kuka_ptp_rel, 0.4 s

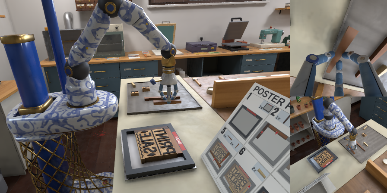R joints 32 34 39 110 -30 46 -57, 497 -17 61, 1 -1 -100, 17 99 -1, 21, tips 0 -20 147, 15 10 146, -15 10 146. Torso joints 572. Base. Camera 298 -879 452, 8 92 -39, 99 -11 -4

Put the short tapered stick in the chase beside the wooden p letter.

PTP_REL {A1 5.68, A2 -4.59, A3 -7.47, A4 1.80, A5 7.94, A6 -1.32, A7 15.27}
GRIP(6.3)
